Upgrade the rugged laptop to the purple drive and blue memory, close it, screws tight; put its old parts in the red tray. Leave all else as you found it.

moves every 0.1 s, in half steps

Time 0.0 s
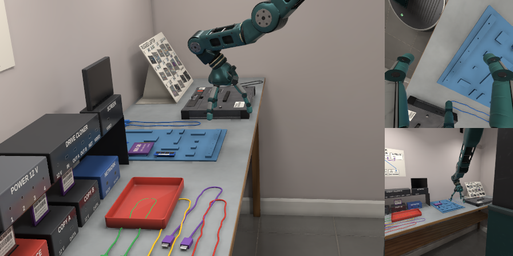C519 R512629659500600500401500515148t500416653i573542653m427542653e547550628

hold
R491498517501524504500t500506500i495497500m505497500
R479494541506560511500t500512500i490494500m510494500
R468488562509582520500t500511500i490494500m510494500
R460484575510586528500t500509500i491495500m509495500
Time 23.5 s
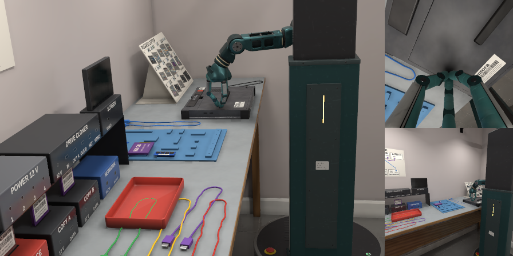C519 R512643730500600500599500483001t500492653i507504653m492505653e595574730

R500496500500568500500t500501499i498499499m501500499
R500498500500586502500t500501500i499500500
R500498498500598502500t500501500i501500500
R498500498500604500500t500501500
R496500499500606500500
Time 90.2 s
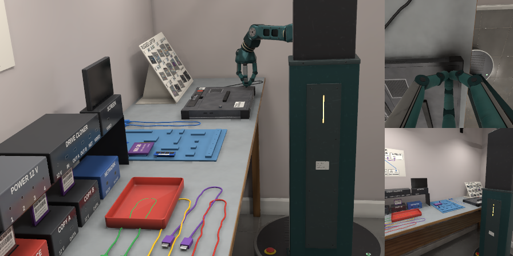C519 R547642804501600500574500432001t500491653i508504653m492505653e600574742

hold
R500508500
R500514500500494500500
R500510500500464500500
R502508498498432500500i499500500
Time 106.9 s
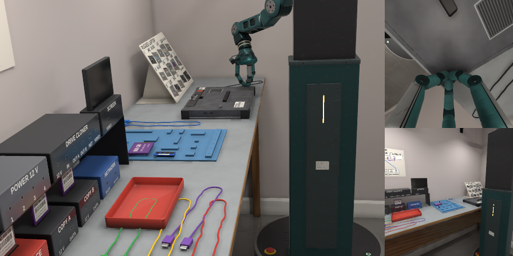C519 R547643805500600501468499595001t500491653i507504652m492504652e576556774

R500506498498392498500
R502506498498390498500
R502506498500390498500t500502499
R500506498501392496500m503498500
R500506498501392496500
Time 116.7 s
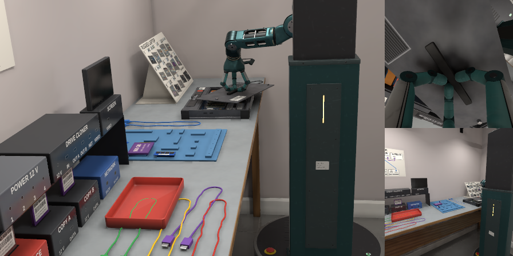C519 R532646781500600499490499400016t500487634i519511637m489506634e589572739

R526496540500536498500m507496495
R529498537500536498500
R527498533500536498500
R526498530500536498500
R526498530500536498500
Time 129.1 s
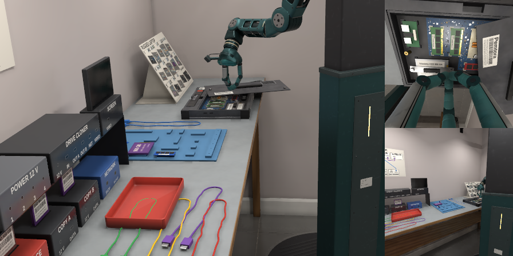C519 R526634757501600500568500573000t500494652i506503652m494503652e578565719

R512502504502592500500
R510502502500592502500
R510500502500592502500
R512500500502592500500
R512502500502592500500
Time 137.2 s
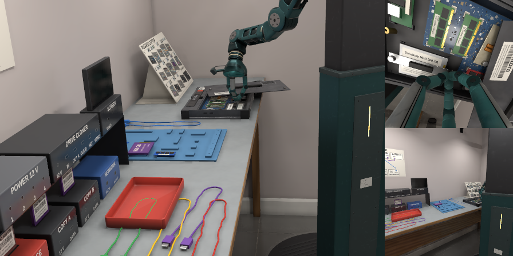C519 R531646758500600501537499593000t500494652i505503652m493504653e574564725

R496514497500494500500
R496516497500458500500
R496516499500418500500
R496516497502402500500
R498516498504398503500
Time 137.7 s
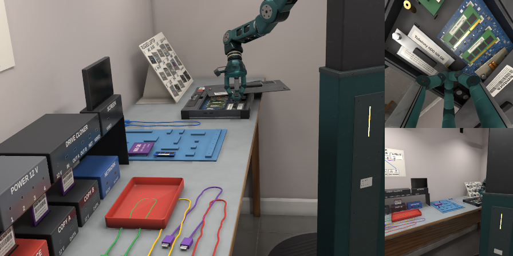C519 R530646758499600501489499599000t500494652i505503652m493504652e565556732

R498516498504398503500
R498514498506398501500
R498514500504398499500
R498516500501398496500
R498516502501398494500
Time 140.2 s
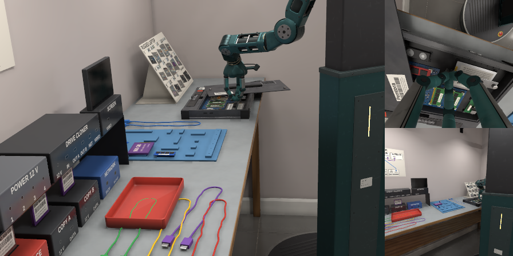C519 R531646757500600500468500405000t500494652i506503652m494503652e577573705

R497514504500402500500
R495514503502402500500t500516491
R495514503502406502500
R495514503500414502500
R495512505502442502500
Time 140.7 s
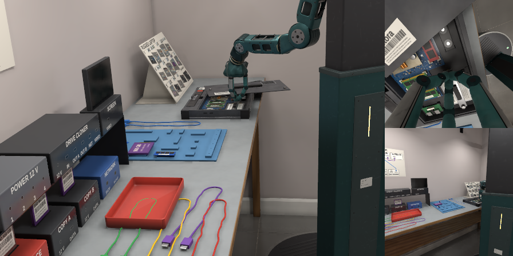C519 R531646758500600500553500415000t500494652i506503652m494503652e588577700

R495512505502474502500
hold
hold
R493504503
R495496503500506500500
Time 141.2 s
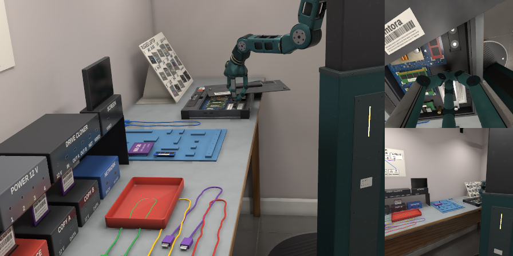C519 R531646758500600501562501422000t500494652i506503652m494503652e589577700

R495496503498536500500
R495496503500568502500
R496496501502588502500
R496496501502600500500
R495498503500606500500
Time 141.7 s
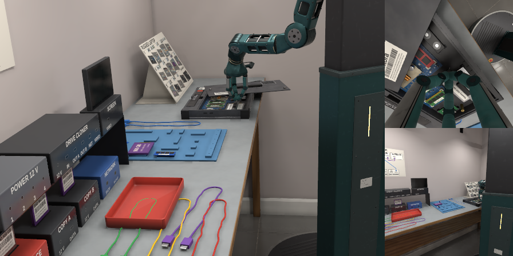C519 R531645758499600500504500400000t500494652i506503652m494503652e583576702

R495500503500606500500
R498500502500606498500
R500500500500606498500
R500498500500608498500
R500500500498608500500
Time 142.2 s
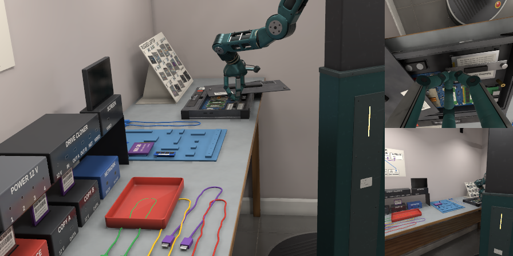C519 R530645758499600501418500443000t500494652i506503652m494503652e568568712

R500500500498606500500
R500500500498604500500
R500500500498606500500
R502500498498606502500
R502500500500606502500
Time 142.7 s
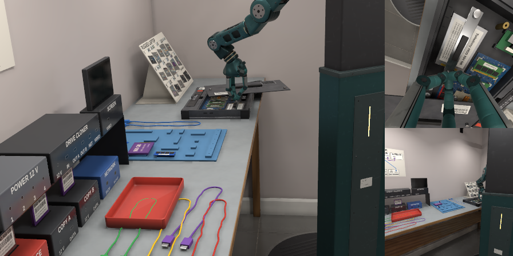C519 R530645758499600501408498540000t500494652i506503652m494503652e558554727

R502500500498604502500
R502500500498606502500
R500500500498606500500
R500500500496604499500
R500500500498604502500
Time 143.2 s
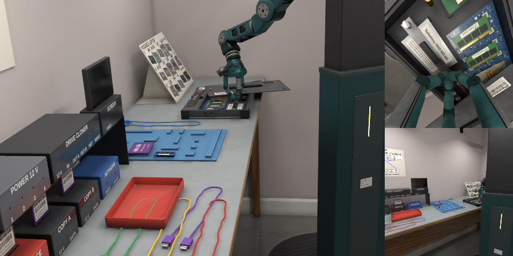C519 R530645758500600501484499599000t500494652i506503652m494503652e565557731

R502500500500606502500
R502500500500606502500
R502500500500606502500
R502500498500604502500
R500502498500606500500
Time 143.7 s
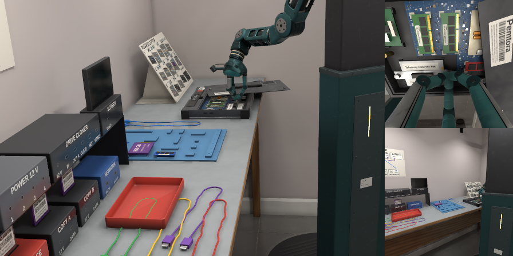C519 R530645758500600500575500566000t500494652i506503652m494503652e581570718

R500502500500606500500
R500500500502604500500
R500500498502606500500
R500502498502602500500
R500502500502592500500
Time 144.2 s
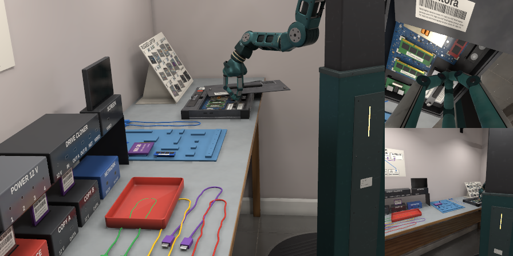C519 R530645758500600500596500473000t500494652i506503652m494503652e589576704

R500500500502580500500
R498500500502548500500
R498500500500516500500
R500500500
R500500500500500500500
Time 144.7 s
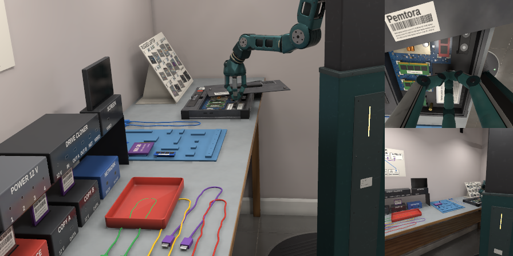C519 R530645758500600500579500439000t500494652i506503652m494503652e590577701

R500502498
R500512498
R502520500500494500500
R502522500500466500500
R502522500498436498500
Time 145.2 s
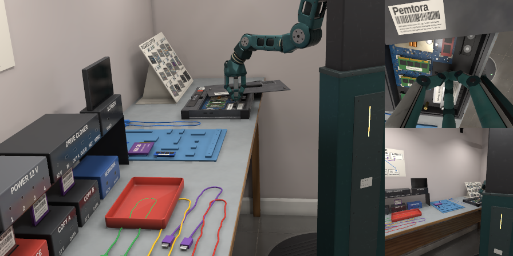C519 R530645758499600501589501454000t500494652i506503652m494503652e589577701

R502522500498416498500
R502522502500402498500
R502520502500394498500
R501518504500392500500
R501518504498392500500
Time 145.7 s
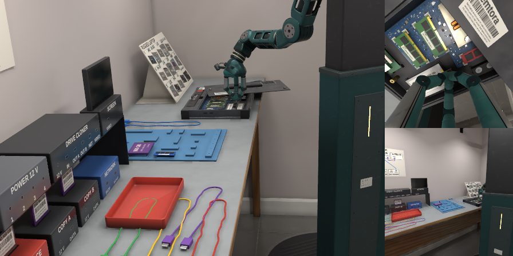C519 R530646757500600501594500534000t500493652i505503652m494503652e584573712

R501516506500392500500
R501516506500392500500
R499516508500392500500
R497516508500392500500
R497516508500394500500
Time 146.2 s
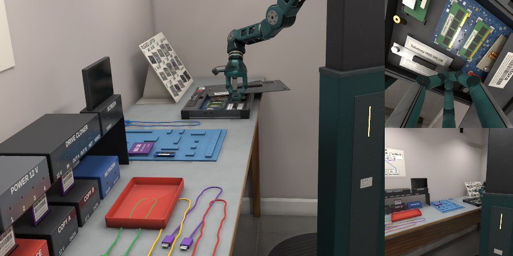C519 R531646757499600501511499599000t500493652i505503651m494503651e571562727

R497516508502392500500
R495516507504392501500
R495514505504392501500
R495514503504392501500
R495514503502392498500
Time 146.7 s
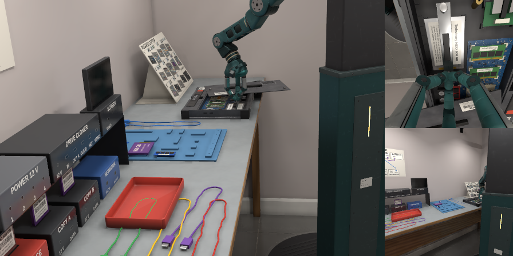C519 R531646758498600501422498562000t500493652i505503651m495503651e557550732

R495514503500392498500
R495514503499394496500
R498514502501396496500
R498514502502396500500
R500514502502396500500
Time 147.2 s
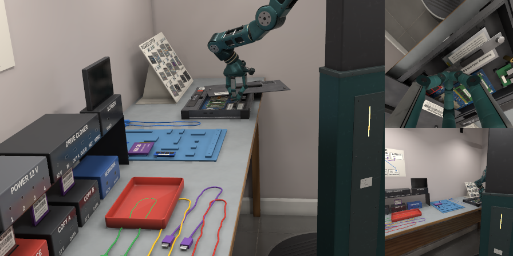C519 R530646758499600500402499479000t500493652i505503651m494503652e561561719

R500514502502394500500
R500516502502392500500
R500516502502392500500
R500516502502392500500
R500516502502392500500
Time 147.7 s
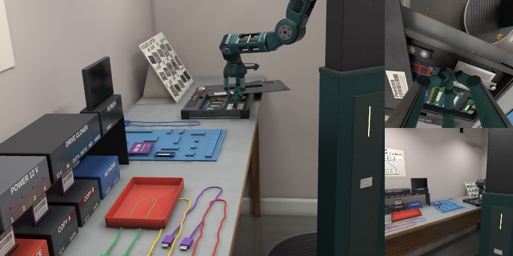C519 R530646757500600499475499403000t500493652i505503651m494503652e577573705

R499516504502392500500
R499516504502396500500
R499516504500404502500
R499516504500414502500
R497514506502444502500
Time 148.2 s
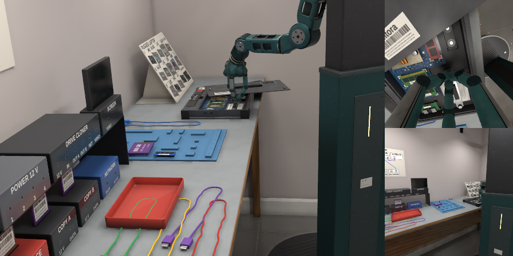C519 R531646757500600500558500419000t500493652i505503651m494503652e588577700

R497514506502478502500
hold
hold
R497506504
R497498504500504500500
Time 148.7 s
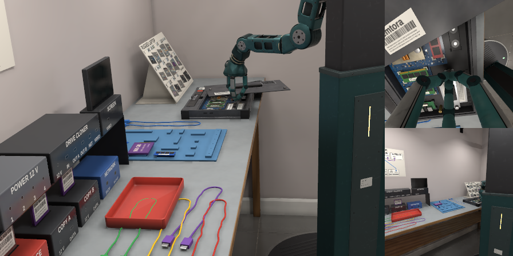C519 R530645758499600500562501421000t500493652i505503652m494503652e589577700

R500498502498534500500
R500498500498568500500
R500498500500588500500
R500500500502598500500
R498500500500604500500
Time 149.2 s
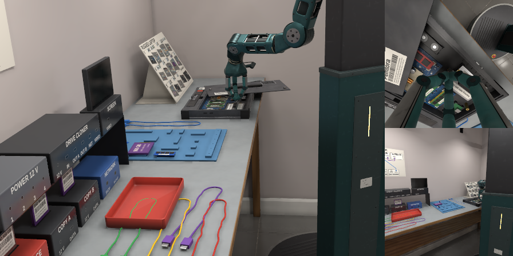C519 R531645758499600500494500400000t500493652i506503652m494503652e584576701

R496500501500606500500
R498500502498606500500
R500500500498606500500
R498500500498606498500
R498500500498606498500
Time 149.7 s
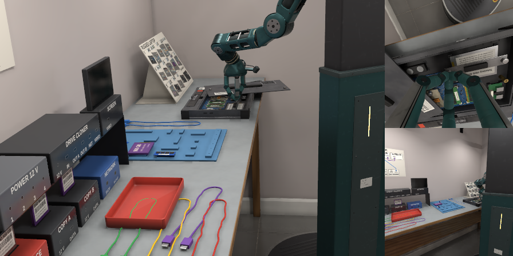C519 R530645758499600501413500451000t500493652i506503652m494503652e568568711

R500498500498606500500
R500500500498606502500t500516491i481489487m519489487
R500500500498606502500i480489486m520488486
R502500500498606502500t500517490m521488485
R502500500498606502500
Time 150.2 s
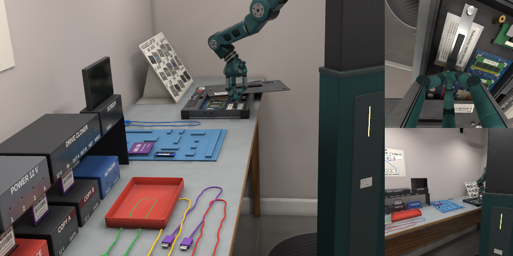C519 R530645758499600501412498548000t500493652i506503652m494503652e558554727

R500500498498606502500
R500500500498606502500
R502500500498606500500
R502500502498604500500m520488486
R502500500498604502500m521488485
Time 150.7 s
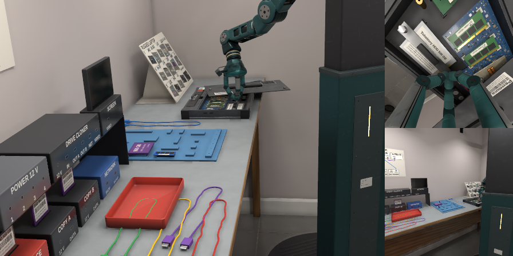C519 R530645758500600501494499600000t500493652i506503652m494503652e565557731

R500500500500606502500
R500500500500606502500
R502500500500606502500
R502500498500606502500
R500502498500606500500
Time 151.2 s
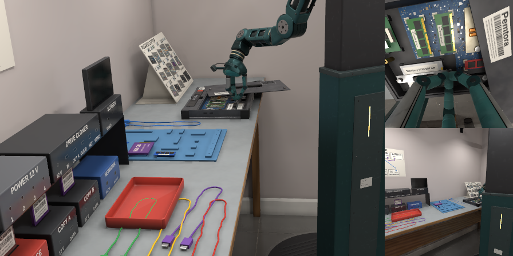C519 R530645758500600500581500558000t500493652i506503652m494503652e581570718

R500502500500604500500
R500500500502604500500
R500500498502606500500
R500502498502602500500
R500502500502592500500
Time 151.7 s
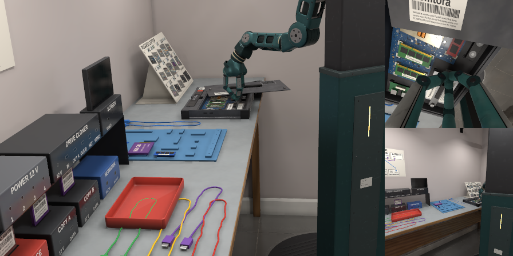C519 R530645758500600499596500473000t500493652i506503652m494503652e589576704

R500500500502580500500
R498500500502548500500
hold
R500500500500502500500
hold
R502502500
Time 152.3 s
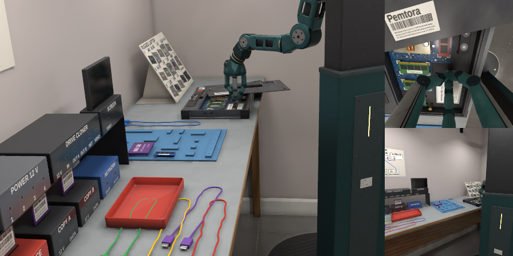C519 R530645758499600500579501439000t500493652i506503652m494503652e590577700

R502508500
R500514500500494500500
R500514500500464498500
R500514500500432498500
R502514500500414498500
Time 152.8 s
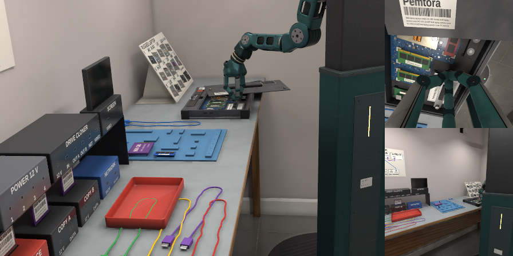C519 R530645758500600501595500469000t500493652i506503652m494503652e589576702

R502514502498402500500
R502514502498394500500
R501514504500392500500
R501514504500392500500
R499514506500392500500
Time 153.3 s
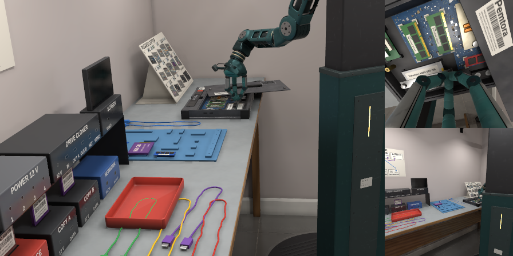C519 R530645757500600501584500554000t500493652i506503652m494503652e582571715

R499514506500392500500m520488486
R499514506500392500500
R497514508500392500500
R497514508500392498500
R495514505502392500500
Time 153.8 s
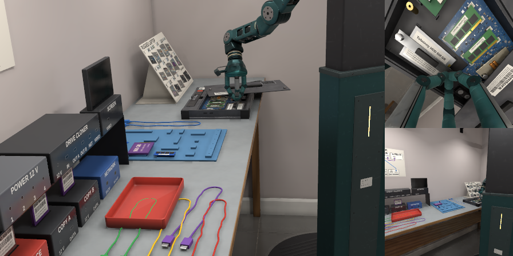C519 R531646757500600501489499599000t500493652i505503651m495503651e567558730

R497514506504392503500
R495512505504392501500
R495512503502392498500
R495512503500392498500
R495514503498392498500
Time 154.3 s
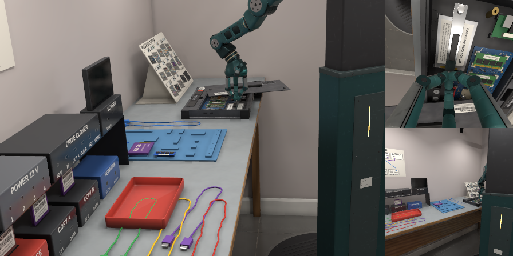C519 R531646758499600500410499544000t500493652i505503651m495503651e556550731

R495514503500392498500
R496514501502392500500
R498512500502394498500
R498512500502394500500
R500514500502392500500
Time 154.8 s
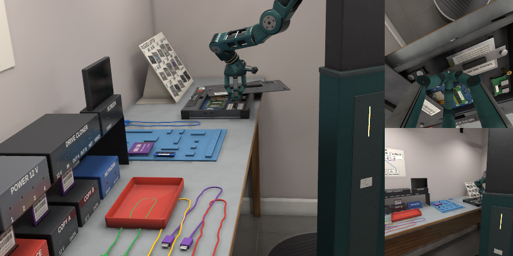C519 R530646758499600499415499448000t500493652i505503651m494503652e565565715

R500514500502392500500
R500514502502392500500
R500514502502392500500
R500514502502392500500
R502514502502392500500
